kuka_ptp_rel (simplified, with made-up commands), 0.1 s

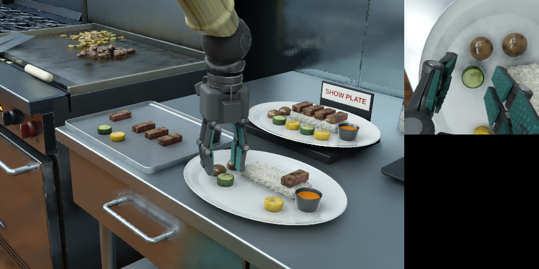R joints 110 35 22 79 -51 -44 -51, 835 -441 52, 0 0 -100, 92 -39 0, 48. Torso joints 845. Camera 242 -1113 458, 58 72 -37, 78 -62 2

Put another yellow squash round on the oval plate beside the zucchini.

PTP_REL {A1 0.91, A2 -1.16, A3 -0.33, A4 1.97, A5 -0.31, A6 0.84, A7 1.80}
GRIP(48.0)
